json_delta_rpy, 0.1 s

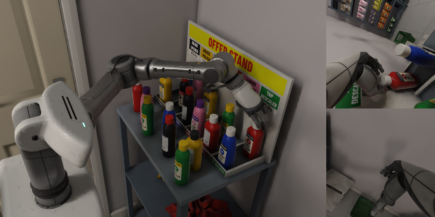R 488 -465 436, 0 0 -100, 100 0 0, 104, tips 9 -10 133, 25 112 135, 7 113 135, -11 113 131. L 741 176 179, 52 -2 -85, 3 100 0, 40, tips 14 -23 134, 26 -78 135, 6 -80 135, -11 -44 71. Base. Camera 68 -439 826, 37 73 -58, 89 -45 0

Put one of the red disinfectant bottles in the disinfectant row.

{"right": {"position": {"x": 0.8, "y": -0.2, "z": -0.4}}, "left": {"position": {"x": 1.3, "y": -0.4, "z": -5.8}, "grip": 0.21, "thumb": {"thumb_x": 0.8, "thumb_y": -3.1, "thumb_z": 0.0}, "index": {"index_x": 0.0, "index_y": 3.0, "index_z": -0.2}, "middle": {"middle_x": 0.0, "middle_y": 3.7, "middle_z": 0.0}}}
